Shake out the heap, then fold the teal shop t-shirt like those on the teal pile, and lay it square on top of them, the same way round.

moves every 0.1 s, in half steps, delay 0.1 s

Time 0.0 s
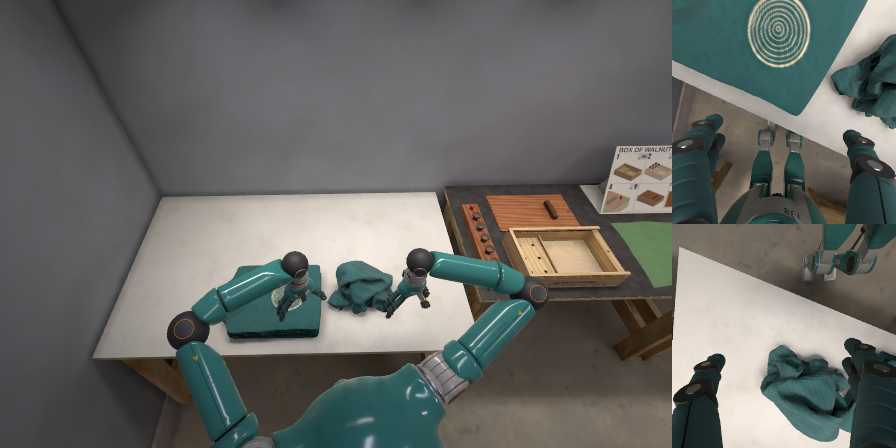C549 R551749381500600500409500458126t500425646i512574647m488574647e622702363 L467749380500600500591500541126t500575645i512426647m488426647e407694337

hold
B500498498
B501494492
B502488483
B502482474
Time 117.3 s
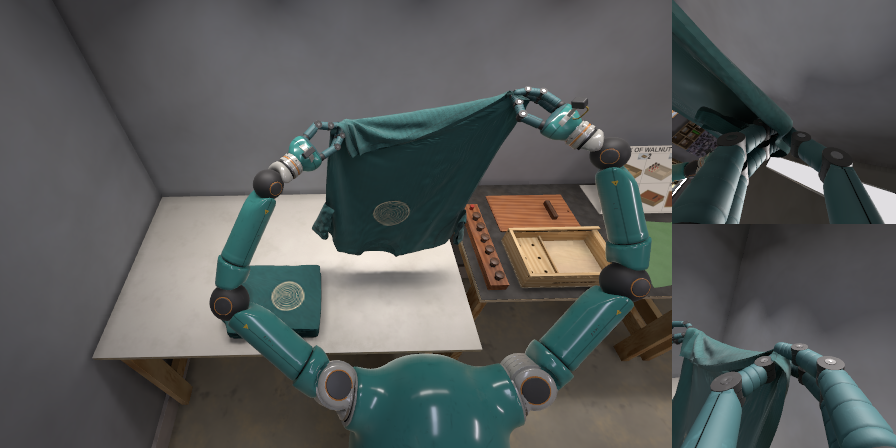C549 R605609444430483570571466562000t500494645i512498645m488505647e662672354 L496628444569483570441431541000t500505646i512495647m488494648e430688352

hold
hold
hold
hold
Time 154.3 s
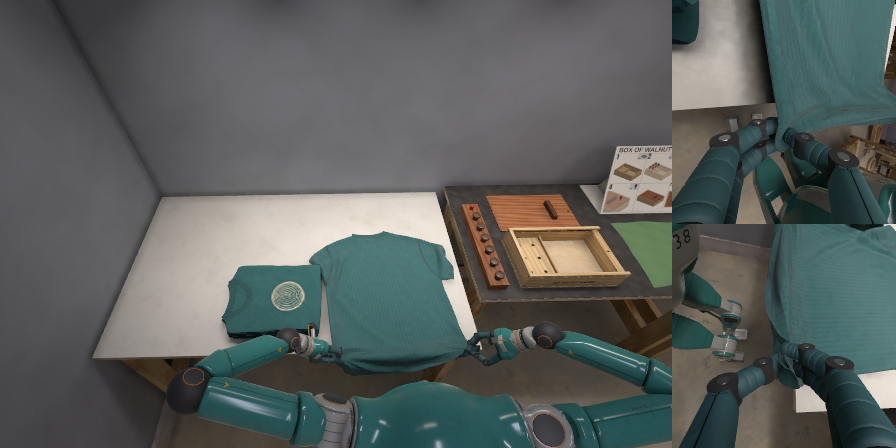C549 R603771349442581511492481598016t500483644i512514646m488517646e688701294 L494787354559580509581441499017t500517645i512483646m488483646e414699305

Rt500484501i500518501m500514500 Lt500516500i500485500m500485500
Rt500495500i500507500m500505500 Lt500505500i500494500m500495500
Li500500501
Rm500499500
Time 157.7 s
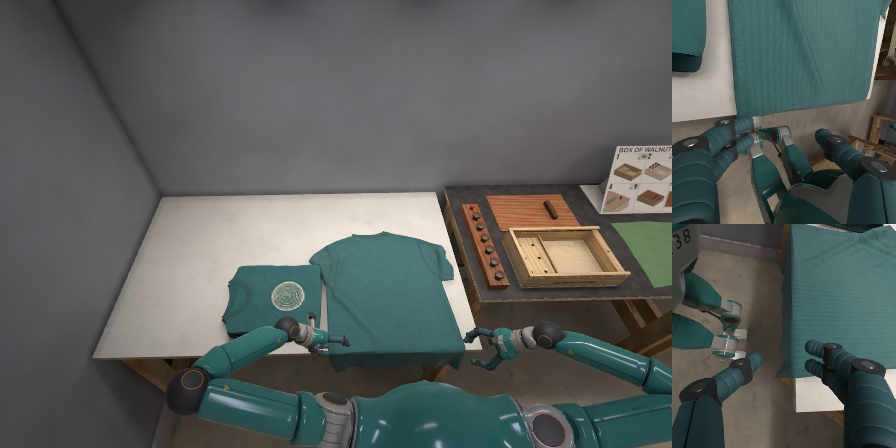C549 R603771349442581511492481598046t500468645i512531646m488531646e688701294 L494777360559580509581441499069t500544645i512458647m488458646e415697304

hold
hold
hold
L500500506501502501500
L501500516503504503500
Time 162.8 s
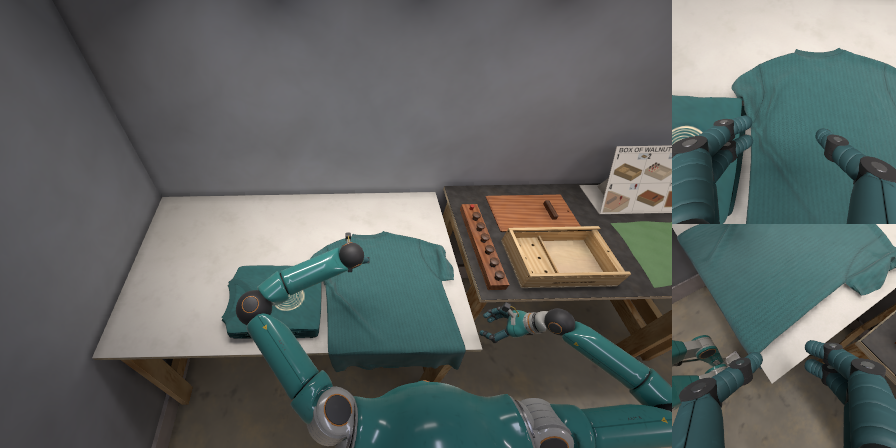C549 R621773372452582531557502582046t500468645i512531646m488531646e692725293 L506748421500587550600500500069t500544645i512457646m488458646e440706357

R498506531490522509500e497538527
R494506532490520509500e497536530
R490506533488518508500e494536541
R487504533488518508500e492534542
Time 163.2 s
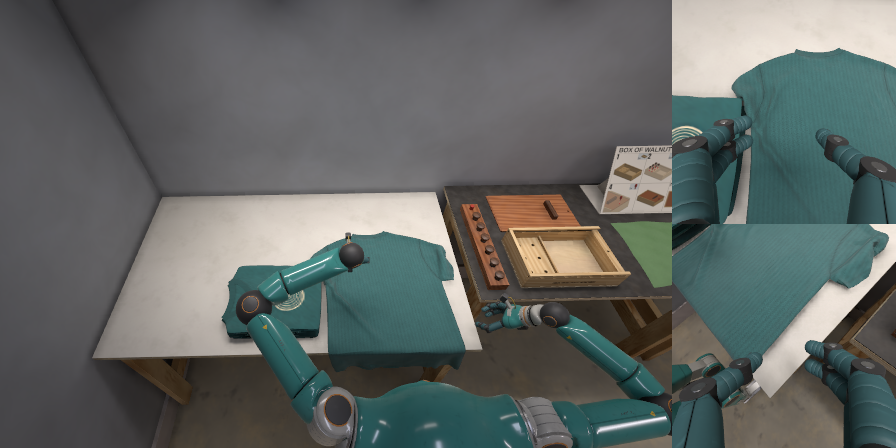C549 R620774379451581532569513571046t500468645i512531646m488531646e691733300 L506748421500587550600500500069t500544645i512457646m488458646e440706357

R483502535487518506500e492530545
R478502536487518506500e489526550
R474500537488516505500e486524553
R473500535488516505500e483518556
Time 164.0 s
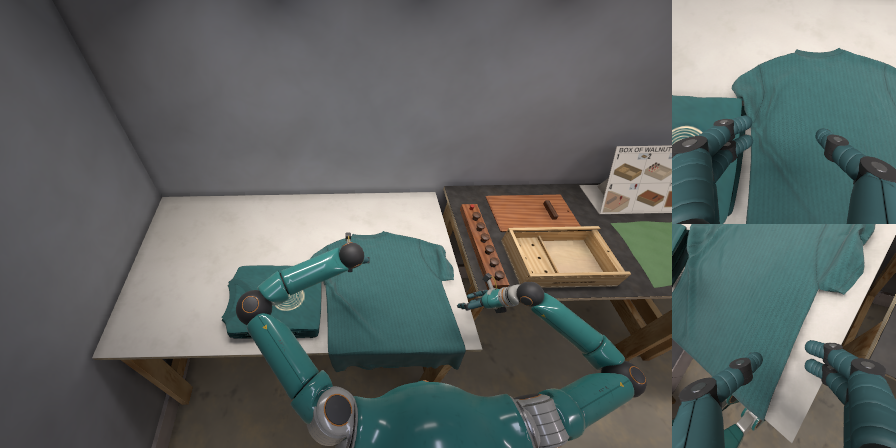C549 R609774395455584530583527549046t500468645i512531646m488531646e684740323 L506748421499587550600500500069t500544645i512457646m488458646e440707357

R464488532492512497500e474496558
R466488531493512495500e473490557
R466488531493514495500e475484555
R467482529496514496500e472480552
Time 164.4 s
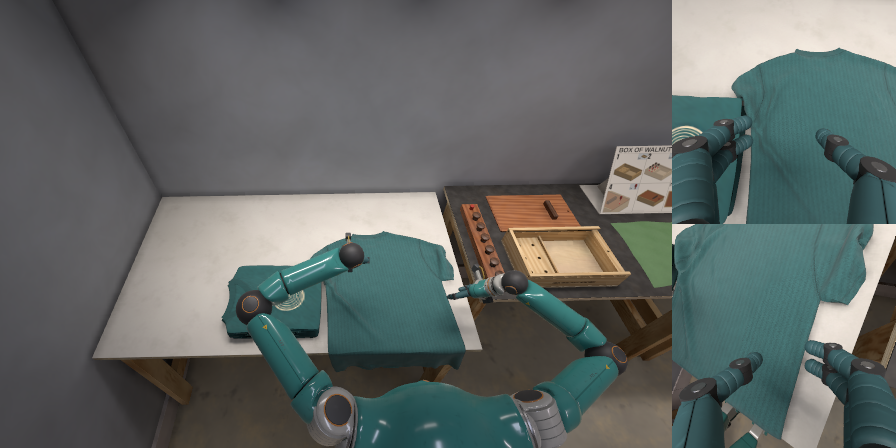C549 R602772402461587530588527539046t500468645i512531646m488531646e678738336 L506748422500587550600500500069t500544645i512457646m488458646e440706357

R469480528496512493500e472476550
R470478527499512490500e471468548
R472480525499514490500e471468545
R476476524500514492500e474466540
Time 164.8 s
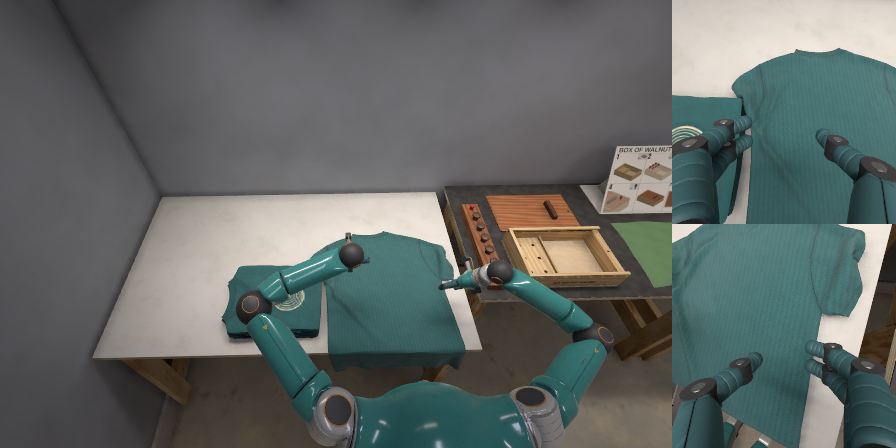C549 R596768408469590532593521529046t500468645i512531646m488531646e672732347 L506748421500587550600500500069t500544645i512457646m488458646e440706357

R478474523502514490500e474464537
R480474523505514490500e471464534
R482472522505514490500e474464528
R485474519503512492500e475464526
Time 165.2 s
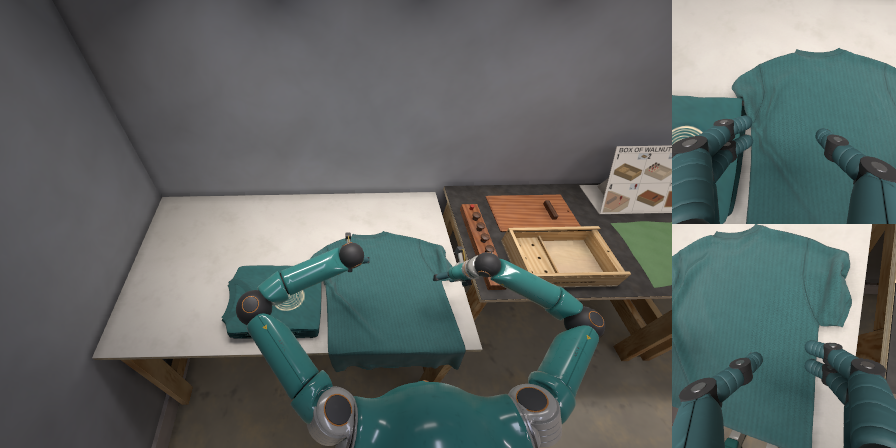C549 R592762413479590537597514520046t500468645i512531646m488531646e666724354 L505748421500587550600500500069t500544645i512457646m488458646e440706357

R486474518505512490500e475464523
R489472518506512492500e475464520
R491472517507512493500e481466515
R494476514507512493500e482472513
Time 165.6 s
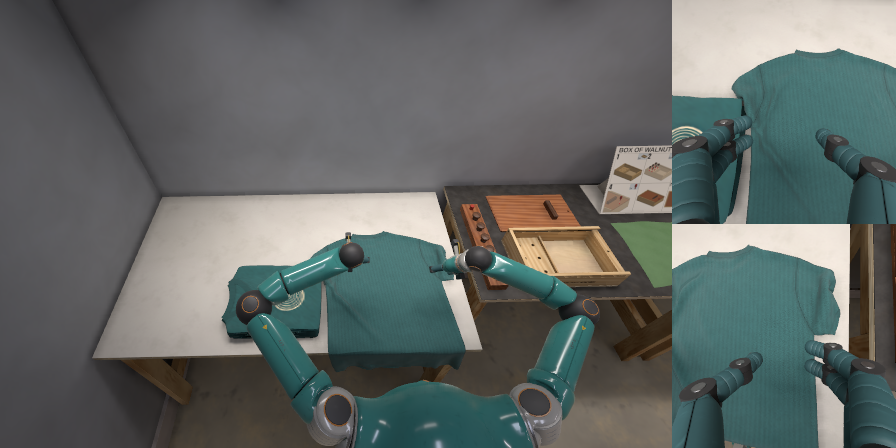C549 R589756417488590542599508511046t500468645i512531646m488531646e661717359 L506748421500587550600500500069t500544645i512457646m488458646e440706357

R495476512507510493500e481472512
R494478511505510493500e482472510
R495480510504508496500e487476506
R497484508504506496500e488478505
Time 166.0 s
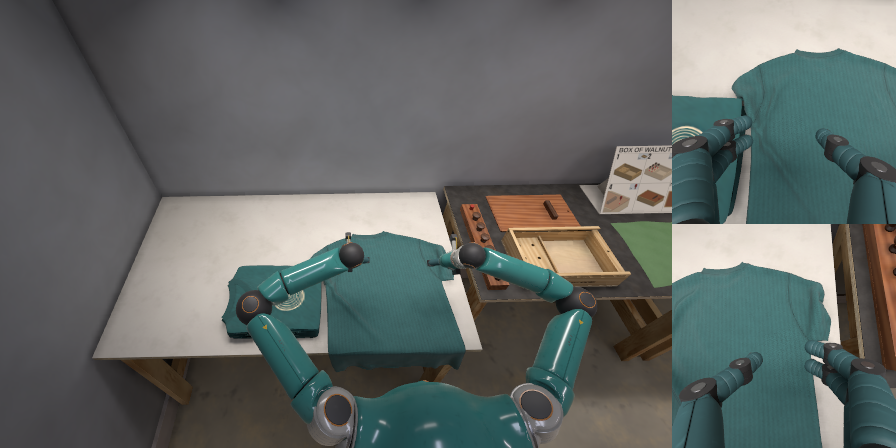C549 R588751420496588547600503504046t500468645i512531646m488531646e657711361 L505748421500587550600500500069t500544645i512457646m488458646e440706357

R498484507504506496500
R498488504503506497500
R500490503503504497500
R500494503
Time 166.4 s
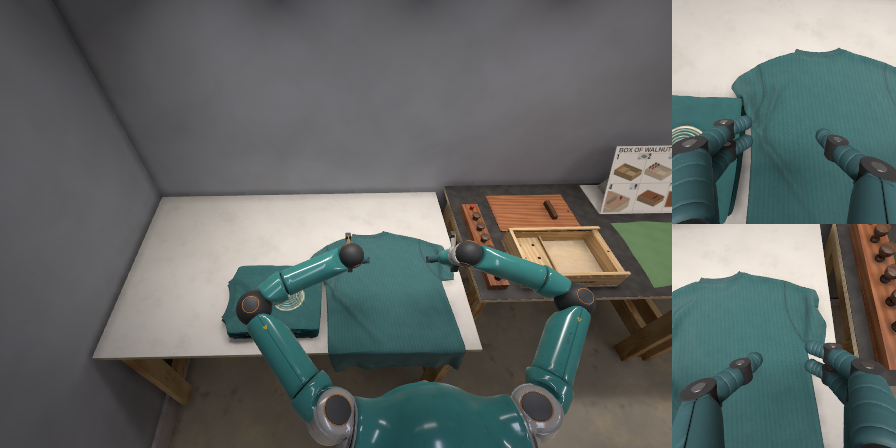C549 R588748421500587549600500500046t500468645i512531646m488531646e655709362 L506748421500587550600500500069t500544645i512457646m488458646e440706357

hold
hold
R500500500
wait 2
B504500500
B514501500
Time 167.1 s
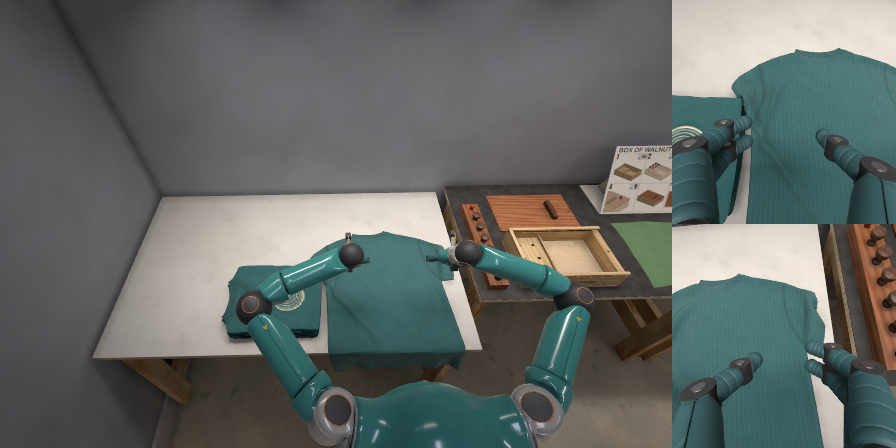C549 R588748422500587550600500500046t500468645i512531646m488531646e655708362 L506748422500587550600500500069t500544645i512457646m488458646e440706358

B529503500
B543504499
B553505499
R500504506500500500500 B557506499
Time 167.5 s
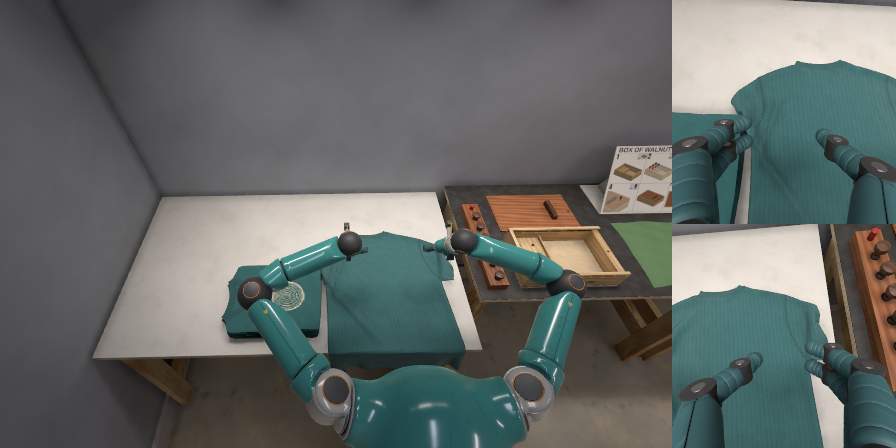C549 R587748438500587550600500500046t500468645i512531646m488531646e653708379 L504748439500587550600500500069t500544645i512457646m488458646e439706374

B556506499
B551505499
B540503500
B527502500
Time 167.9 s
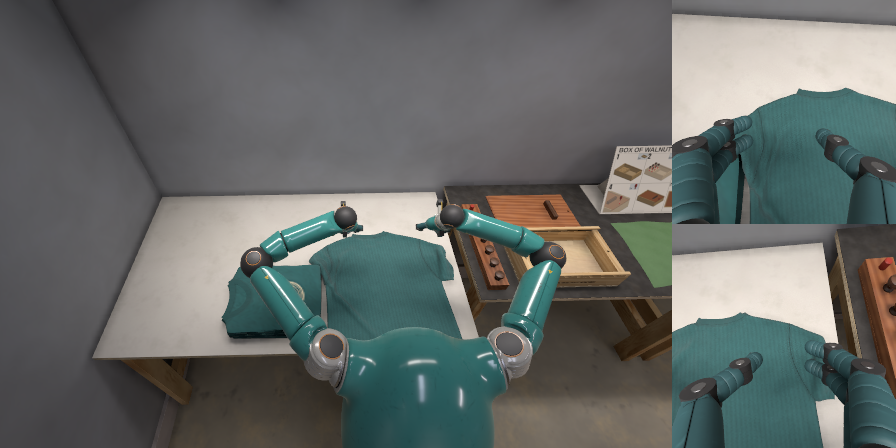C549 R585749461500587550600500500046t500468645i512531646m488531646e652708400 L502749462500587550600500500069t500544645i512457646m488458646e437706397

B512501500
hold
hold
hold
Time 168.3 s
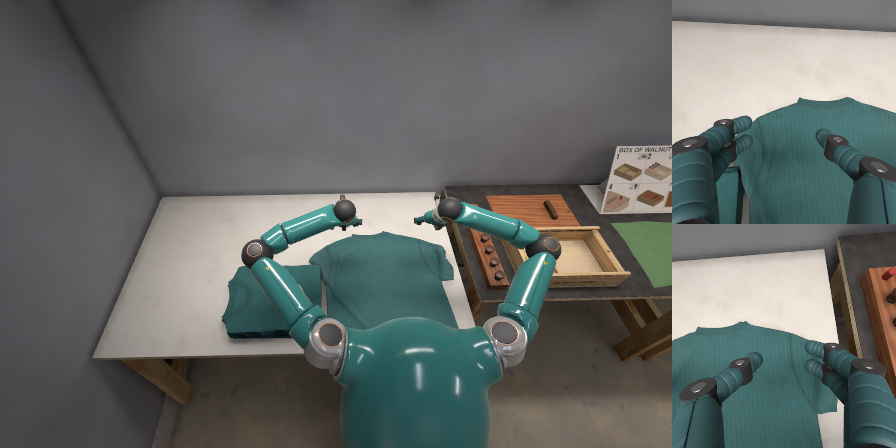C549 R585748463500587550600500500046t500468645i512531646m488531646e651708403 L502748463500587550600500500069t500544645i512457646m488458646e437706400

hold
hold
hold
hold
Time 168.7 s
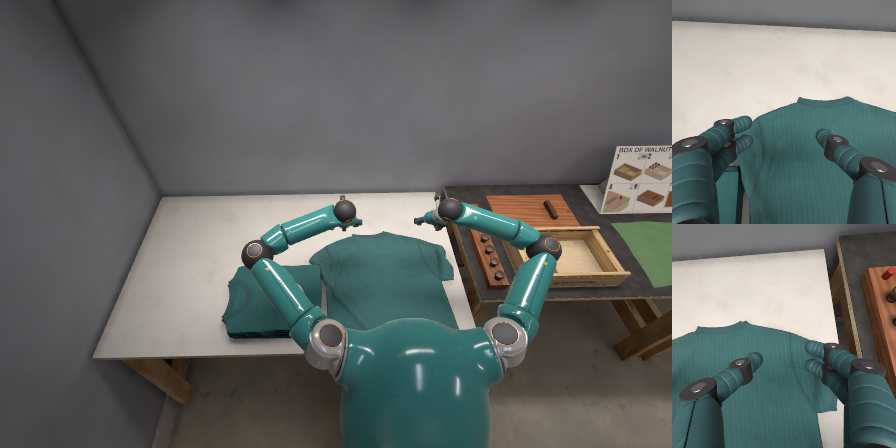C549 R585748463500587550600500500046t500468645i512531646m488531646e651708403 L502748464500587550600500500069t500544645i512457646m488458646e437706399

R498502504499494499500t500501500i500499500m500499500 L499502501499506501500t500492500i500508500m500508500
R495504510496488496500t500508498i500494499m500494499 L494504505496512504500t500487500i500512500m500512500
R492506515493480493500t500503500i500498500m500498500 L491506508493516504500t500488500i500512500m500512500
R491508519493476493500t500510498i500492499m500492499 L490510509491520505500t500496500i500503500m500503500
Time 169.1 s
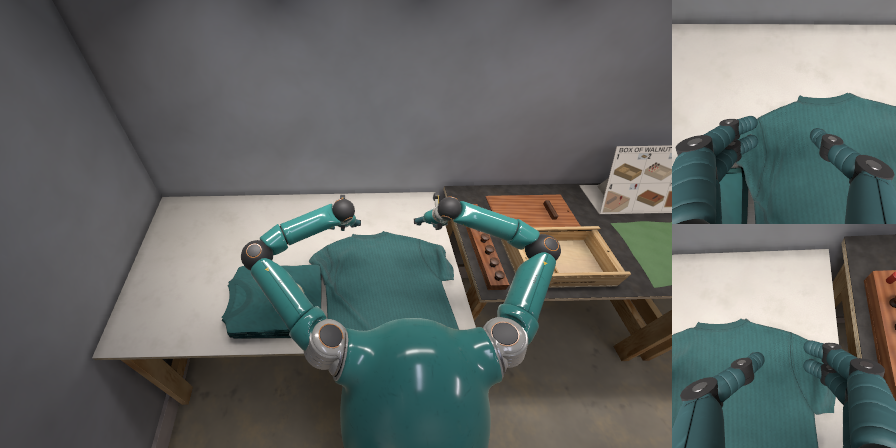C549 R584749465498588547600497508038t500472644i512528646m488527646e650709404 L501749464502588547600502493049t500533645i512467647m488467646e436707399

R491514519490472492500t500498502i500501501m500502501 L491514511490524507500t500485497i500512498m500512498
R491518519489470491500t500497501i500502501 L491518511490528509500t500497500i500503500m500502500
R489520521491468490500 L491522511490528509500t500487497i500511498m500511498
R489522521491468490500i500502500 L491524511488528508500t500505501i500498501m500497501
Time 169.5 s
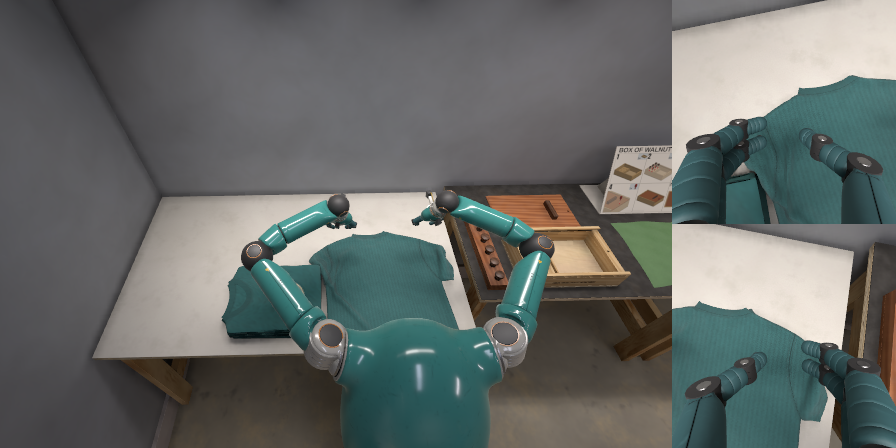C549 R582753469495592540595492530040t500471645i512528647m488528647e647710407 L499753467505592540596507473034t500525644i512474646m488474646e436708400

R491526519491468490500 L491526511488528508500i500497501m500497501
R492530518491470490500 L491530511490528509500
R493534517489470491500 L492534510490528509500t500503501
R493534517489470491500 L492534510488528508500
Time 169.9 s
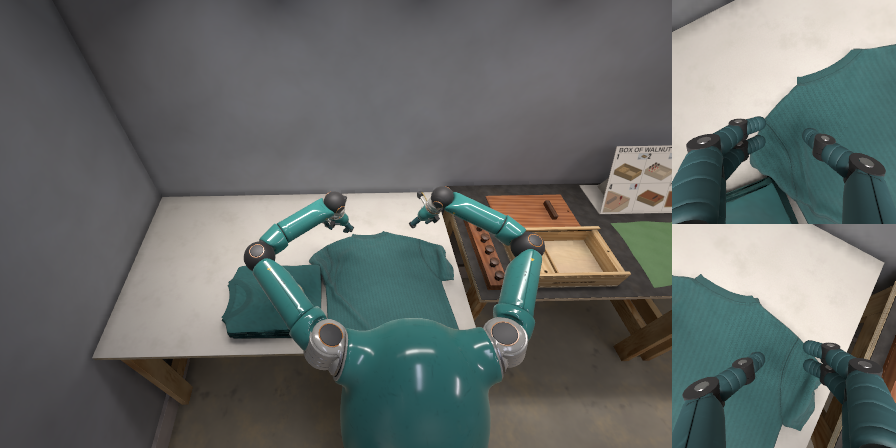C549 R580759473493595530585490552042t500470645i512529647m488529647e642713410 L497759469506595530588510453041t500530645i512472647m488471647e438711402

R493536517491468490500 L492536510488526508500
R492538515491468490500 L494538508490526509500
R494540514491470490500 L497540508490528509500
R495542512492470491500 L497542508490528507500
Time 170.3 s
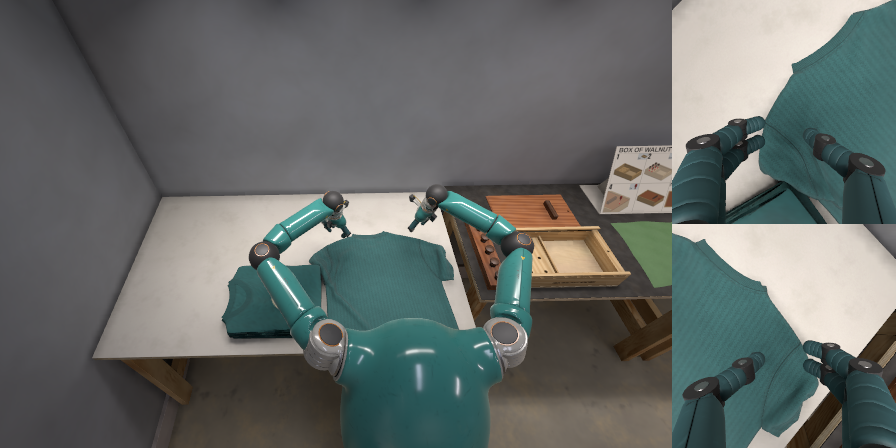C549 R578768476494598521569489571042t500470645i512529647m488529647e636716413 L496768470505598521576510435042t500530645i512471647m488471647e441714404

R497542511492468491500 L497544508490528507500
R498544513491468490500 L497544508490528509500
R498544513491470490500 L498544507490526509500
R497548511491470490500 L500546508488526508500
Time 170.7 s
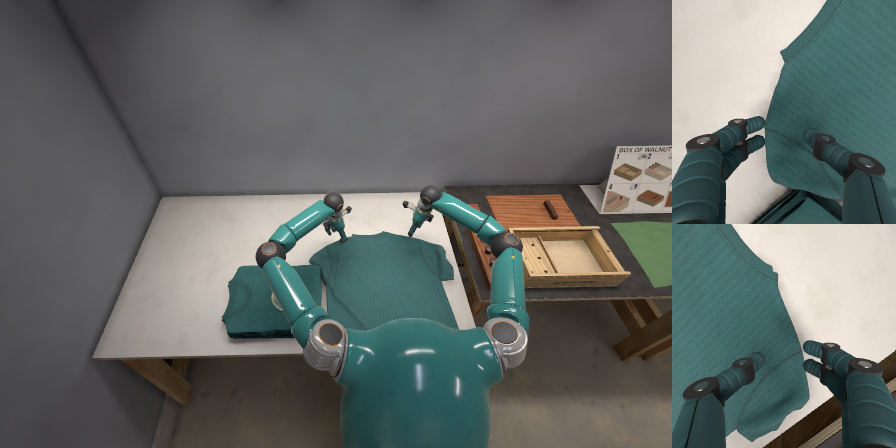C549 R578777478497599512550491586042t500470645i512529647m488529647e629720416 L495777472502599512560508420042t500530645i512471647m488471647e445719407

R497550508489470491500 L500550508490528507500
R498552507489472494500 L500552506488526505500
R500552506492476497500 L500552506490522504500
R500546506493482498500 L501544504493518501500
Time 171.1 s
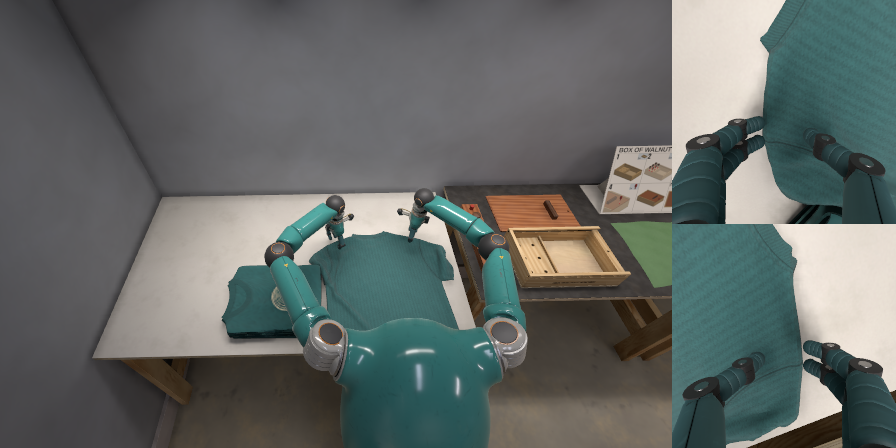C549 R577788479500600503531497595042t500470645i512529647m488529647e622725417 L495788473500600503544503410042t500530645i512471647m488471647e451724411

R501536504494488500500 L500536503494512500500
R500524503497492500500 L499526501497508500500
R501512501 L500512503499504501500
R500504500
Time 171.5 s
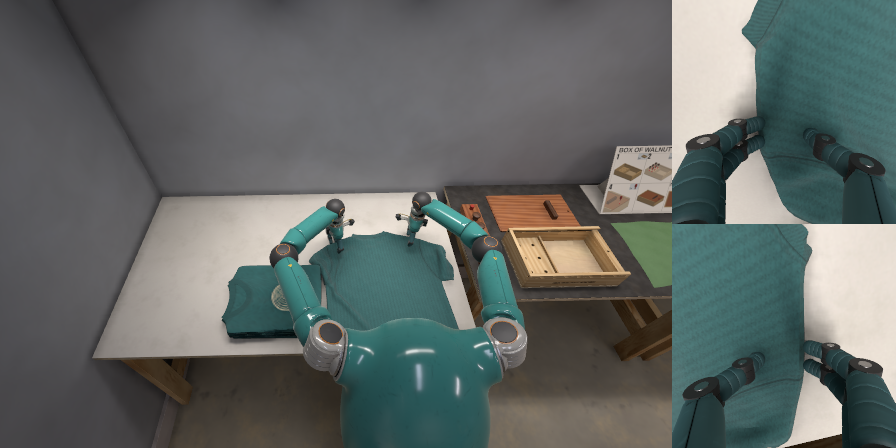C549 R578794479500600500524500597042t500470645i512529647m488529647e619728418 L495794473500600500537500407042t500530645i512471647m488471647e453727412

R500500500500500500500
R500500500 L499500499
hold
hold
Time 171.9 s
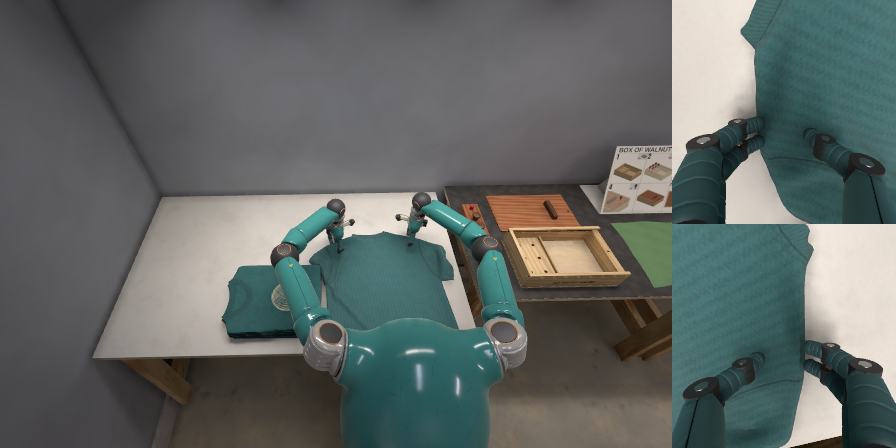C549 R578794479500600500524500597042t500470645i512529647m488529647e619728418 L495794473500600500537500407042t500530645i512471647m488471647e453727412

hold
R500504497 L501504499
R497508494 L503508497
R498510491 L503510494
R498508491 L502508496
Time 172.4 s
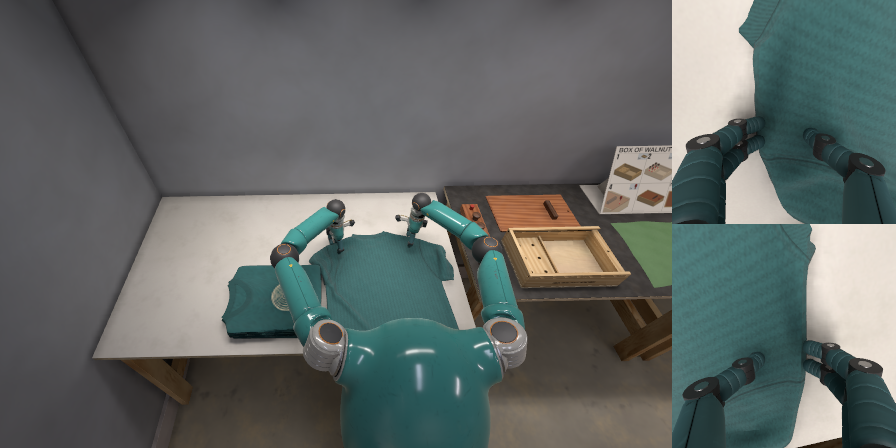C549 R577795478500600500524500597042t500470645i512529647m488529647e620729418 L495795473500600500537500407041t500530645i512471647m488471647e453728412

L500506497
Lt500501500
hold
hold
R500504500 Lt500502501
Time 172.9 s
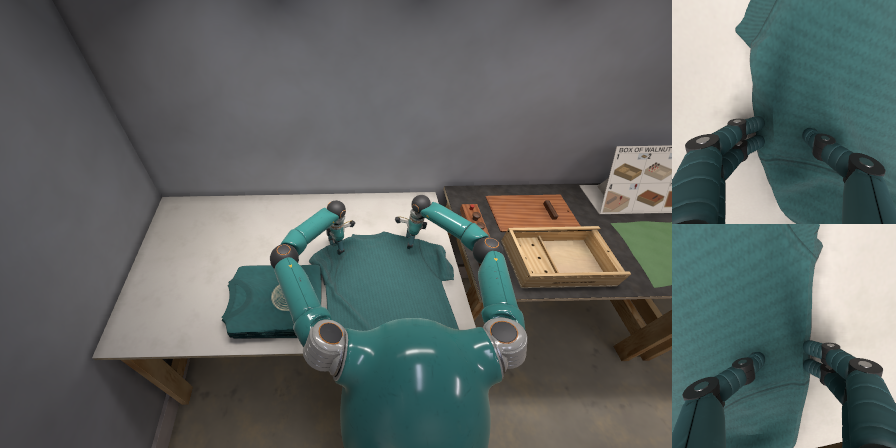C549 R577796478500600500524500597042t500470645i512529647m488529647e620729418 L495795472500600500537500407041t500529645i512471647m488471647e453728411

R500506500
R500506500
hold
Rt500499500
Lt500503500
hold
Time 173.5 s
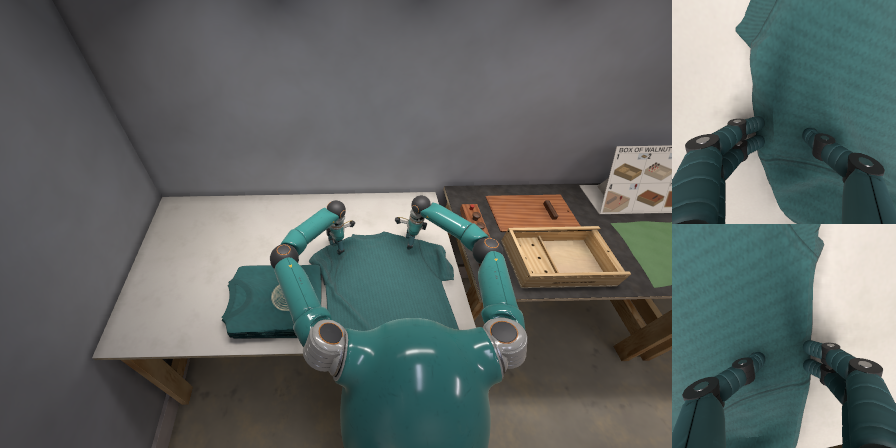C549 R577797478500600500524500597042t500470645i512529647m488529647e620730417 L495795472500600500537500407042t500530645i512471646m488471647e453728411

R500504500 Li500500499
R500506500
Rt500499501 Lt500502501
hold
Li500500501
Rt500498501
Rt500503500i500496500m500495499 Lt500497500i500503500m500504500
Rt500505500i500495500m500495500 Lt500495500i500505500m500505500
Ri500495500m500495500 Lm500505500
Rt500505500i500495500m500495500 L500506500t500495500i500505500m500505500
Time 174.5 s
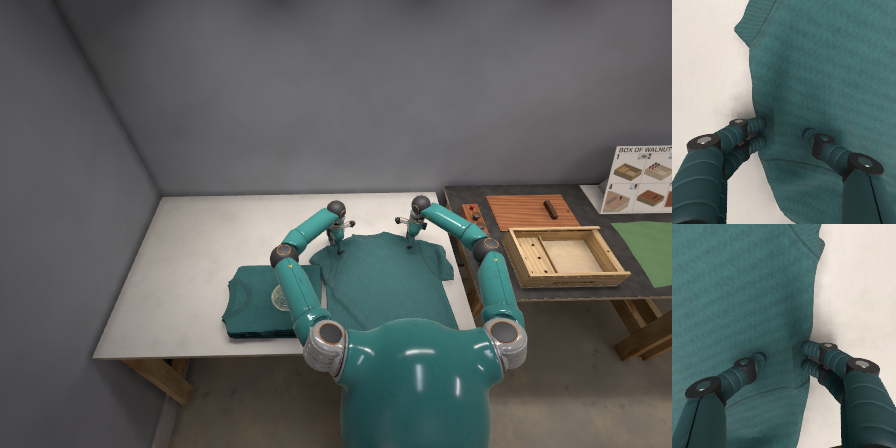C549 R577797477500600500524500597034t500473646i512525647m488525647e620730417 L496795472500600500537500407036t500527646i512475646m488475647e453728411

Rt500505500i500495500m500495500 Lt500495500i500505500m500505500
Rt500505500i500495500m500495500 Lt500495500i500505500m500505500
Rt500505500i500495500m500495500 Lt500495500i500505500m500505500
Rt500505500i500495500m500495500 Lt500495500i500505500m500505500
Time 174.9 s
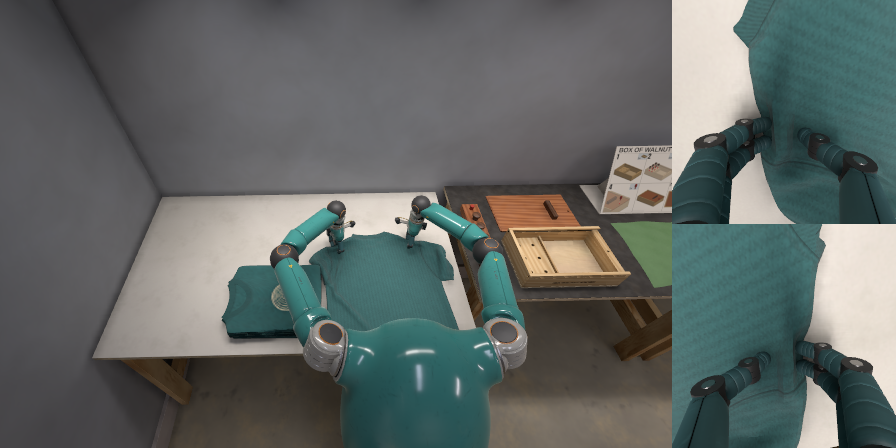C549 R577797477500600500524500597025t500478646i512519647m488520647e620730417 L496795472500600500537500407025t500522645i512480646m488480647e453728411

Rt500505500i500495500m500495500 Lt500495500i500505500m500505500
Rt500505500i500495500m500495500 Lt500495500i500505500m500505500
Rt500505500i500495500m500495500 Lt500495500i500505500m500505500
Rt500505500i500495500m500495500 Lt500495500i500505500m500505500
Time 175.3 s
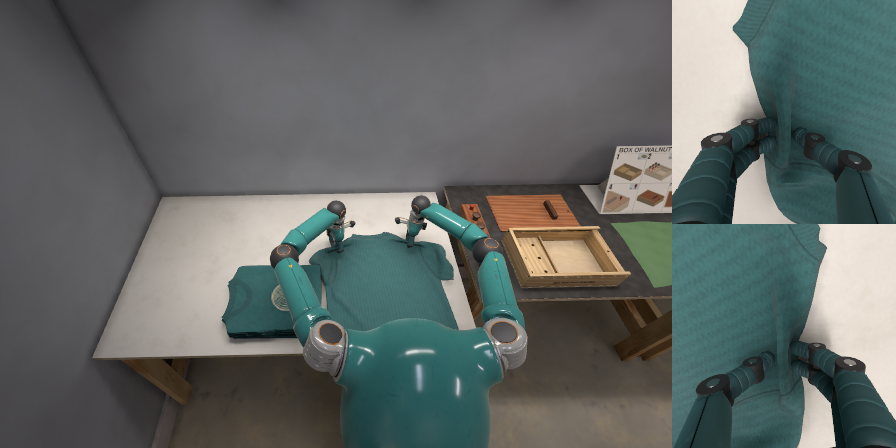C549 R577797477500600500524500597015t500482646i512514647m488514647e620730417 L496795472500600500537500407015t500517645i512485646m488486647e453728411

Rt500505500i500495500m500495500 Lt500495500i500505500m500505500
Rt500505500i500495500m500495500 Lt500495500i500505500m500505500
Rt500505500i500495500m500495500 Lt500495500i500505500m500505500
Rt500501500i500494500m500495500 Lt500495500i500505500m500505500
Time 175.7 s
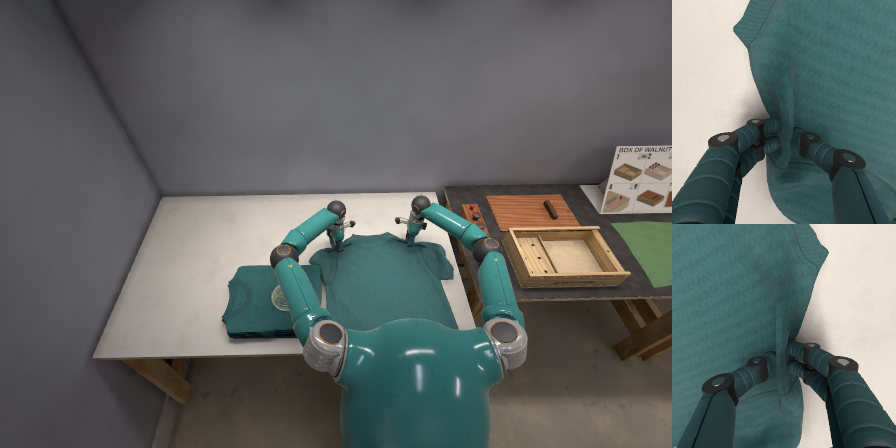C549 R577797477500600500524500597006t500486646i512509647m488509647e620730417 L496795472500600500537500407005t500513646i512490647m488491647e453728411

Ri500494500m500495500 Lt500495500i500506500m500506500
Ri500493499m500494499 Lt500500499i500506500m500506500
Ri500493499m500494500 Li500507499m500506499
R501508501t500507497i500493497m500495498 Lt500497499i500503499m500502499
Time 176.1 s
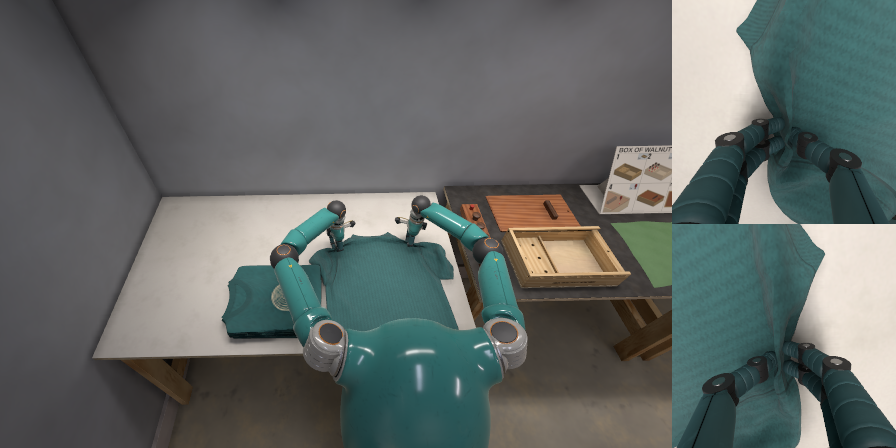C549 R577796477500600500524500597002t500485646i512505648m488504647e620730417 L496795472500600500537500407001t500513646i512494648m488496647e453728411

Rt500520491i500485492m500486493 Lt500484494i500511495m500510495
Rt500531482i500477485m500478486 Lt500473486i500519489m500518489
Rt500534480i500475484m500476485 Lt500467479i500525484m500525485
Rt500533480
Ri500475485 Li500524485
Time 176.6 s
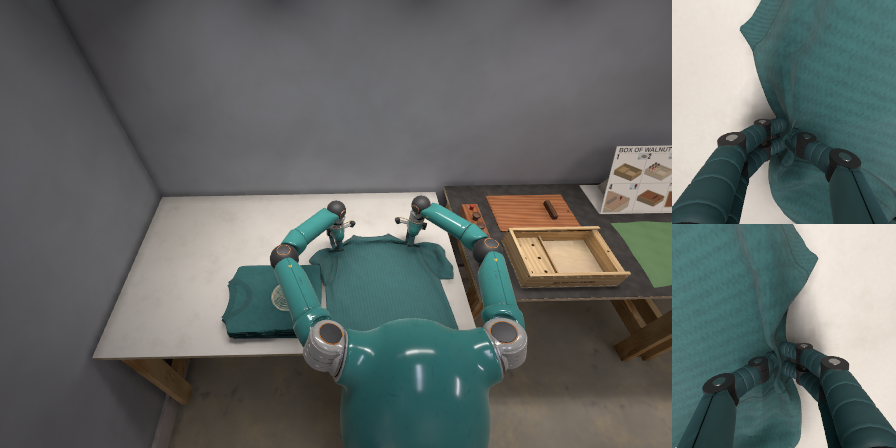C549 R577797477500600500524500597000t500487645i512503646m488502646e620730417 L496795472500600500537500407000t500509645i512496646m488497646e453728411

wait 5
R500500503 L500498503500500500500
R501490504501500499500 L500490503503500500500
R501480504504500499500 L501480507
R503470506506500500500 L502472509506500500500
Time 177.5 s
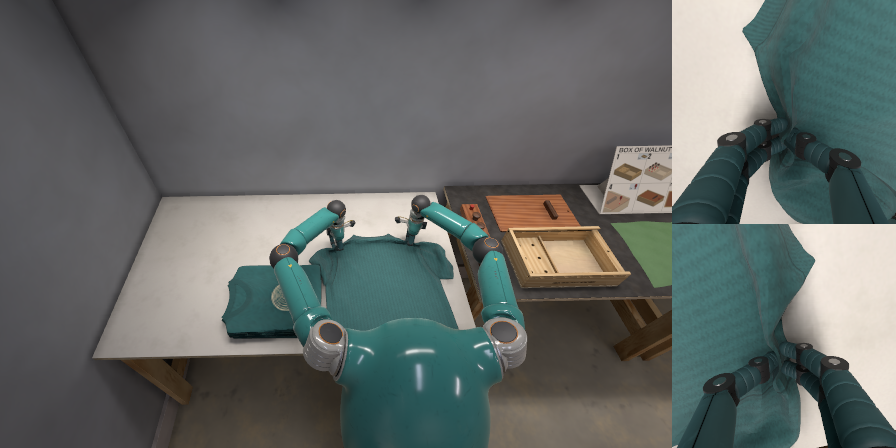C549 R577795478500600501524499597000t500487645i512503646m488503646e621729418 L496793473500600501537501407000t500509645i512496646m488497646e452727411

R505470509508500500500 L505472514508500500500
R506474513511502501500 L506476522511502501500
R507484520515504502500 L507484529516504499500
R510490526518506502500 L510490534518506500500
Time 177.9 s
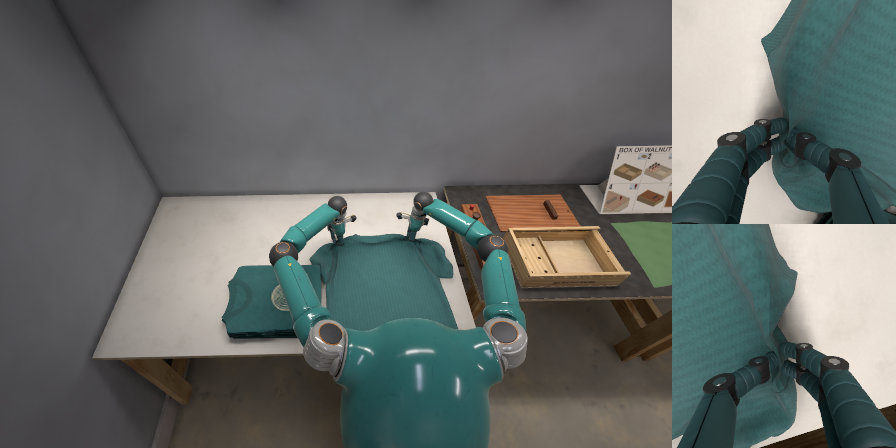C549 R578789481500599510526490596000t500488645i512503646m488503646e624726417 L497788478500600510536509407000t500509645i512496646m488497646e453724412

R510496526517506501500 L510496534518506502500
R511498527517506501500 L511498536518504502500
R513498529515504502500 L511498536515504502500
R511498530514504501500 L511498536514504501500
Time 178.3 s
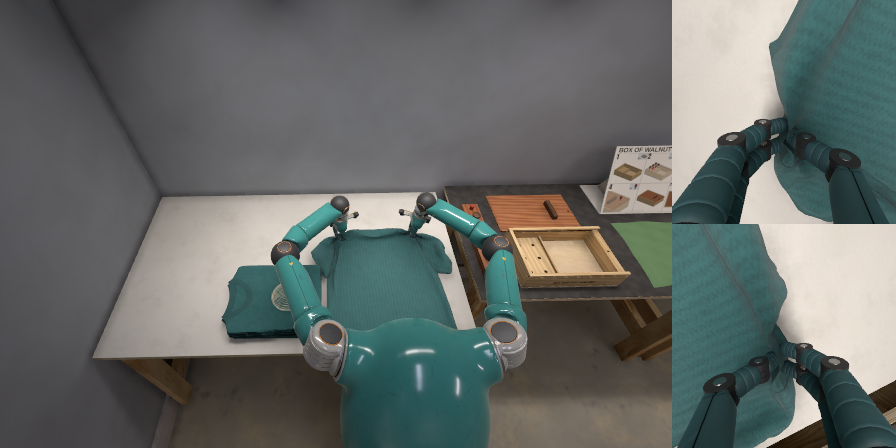C549 R581788487499598522529479593000t500488645i512503646m488503646e627726416 L499787485499597522532521408000t500509645i512496646m488497646e455724413

R511498530514504501500 L510498534513504499500
R511500530513504502500 L510500534513504499500
R513500532511504501500 L511500536513504502500
R511500530511504501500 L510502534513504502500
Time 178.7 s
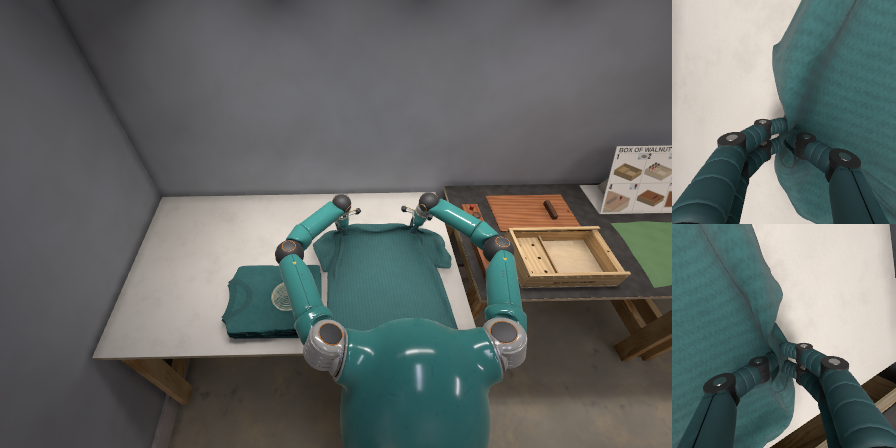C549 R583788494500595531532471590000t500488645i512503646m488503646e627726416 L501787493500595531529530409000t500509645i512496646m488497646e458725414

R510498526511502501500 L510502532508502500500
R510500523508502500500 L506502527508502500500
R508500517506502500500 L507500520
R504500513 L504500513504502502500
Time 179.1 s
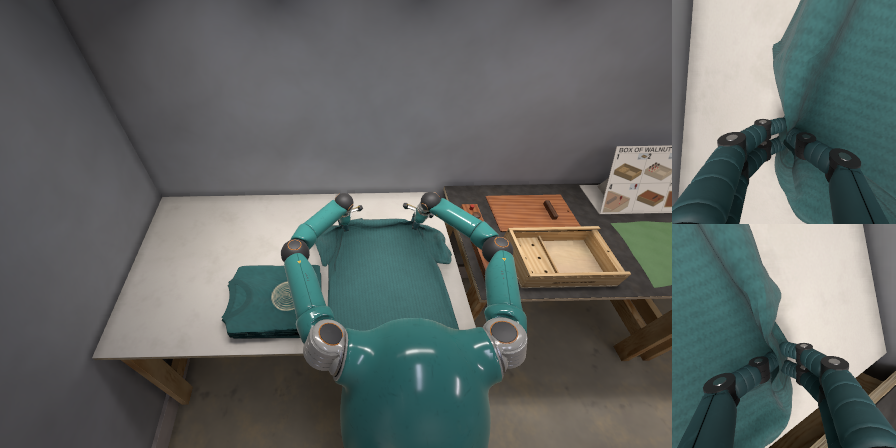C549 R585788499500593537534465587000t500488645i512503646m488503646e627727416 L503787499500593537528535411000t500509645i512496646m488497646e462726415

L501500507503500500500
hold
hold
L500500500
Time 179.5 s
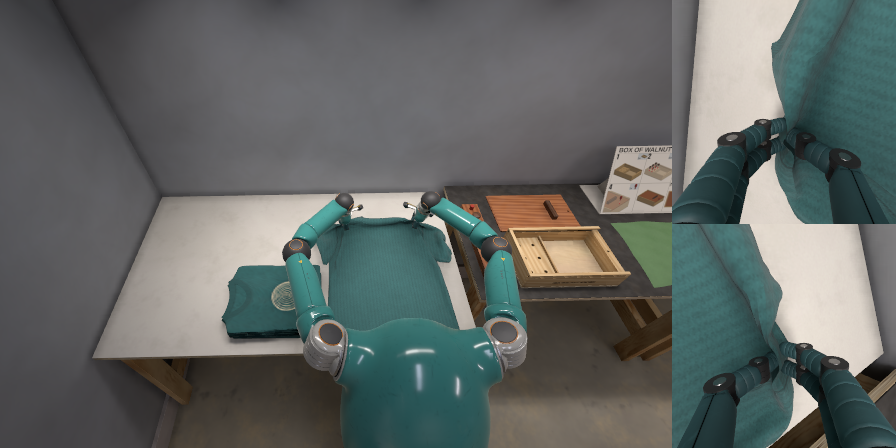C549 R585788500500593537534465587000t500488645i512503646m488503646e626727416 L503787500500593538528536411000t500509645i512496646m488497646e463726415

hold
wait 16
R500502506503500500500 L500500506
R501504510504500499500 L501502510503502500500
R501506516506498497500 L501504516506502500500
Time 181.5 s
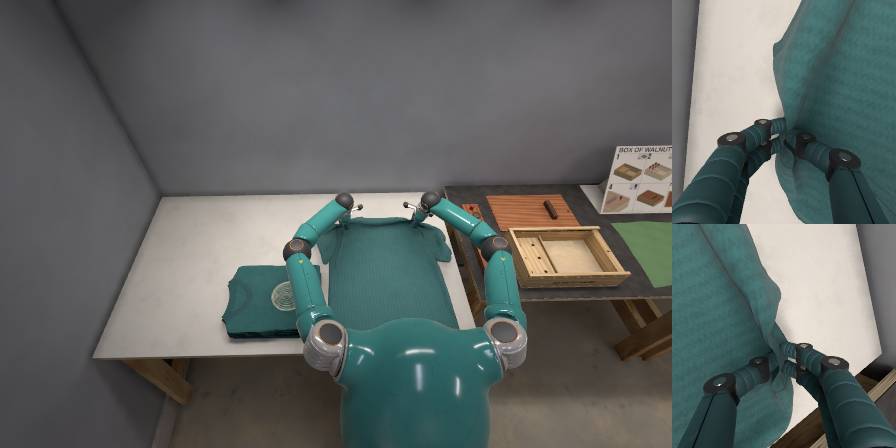C549 R586788501500592538534464587000t500488645i512503646m488503646e626727416 L503787501500592538527537411000t500509645i512496646m488497646e463726416

R500504521507498499500 L498506521507502502500
R500504524510498499500 L500506524510504502500
R500506524510496499500 L500506524510504502500
R500506518 L500506518507502502500
